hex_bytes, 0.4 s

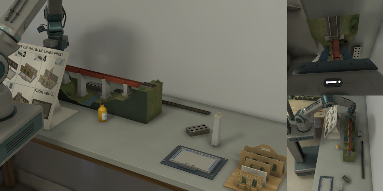R -360 655 1833, 1 100 0, 50 -1 86, 40. Camera 788, 1 40 92, 100 -2 0

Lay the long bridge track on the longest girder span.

7E78185F5800800800A1E
